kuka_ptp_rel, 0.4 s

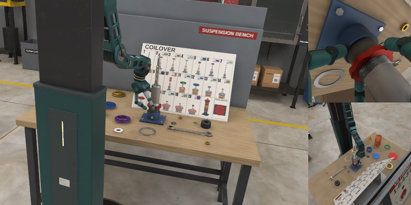R joints 13 11 67 9 -82 70, 428 -135 78, 5 -50 -86, 8 -86 51, 71, tips 0 -30 149, 43 25 152, -44 25 153. Torso joints 811. Base. Camera -981 -560 692, 89 26 -37, 31 -95 9

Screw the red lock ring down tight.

PTP_REL {A1 -0.04, A2 8.88, A3 -13.40, A4 0.72, A5 9.54, A6 29.25}
GRIP(55.8)
